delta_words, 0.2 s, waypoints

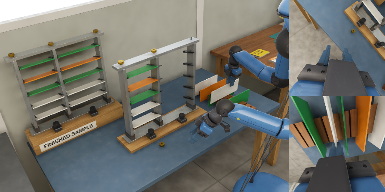R 472 936 1606, -2 100 8, -56 -8 82, 4. L 154 870 1038, -55 81 22, 28 -7 96, 42. Base. Camera 1074, -4 52 85, 100 7 0

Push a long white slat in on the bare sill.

R left 32 up 5 near 33 tipaway 8 cw 1 tipleft 3 close 4 L right 0 B500500500
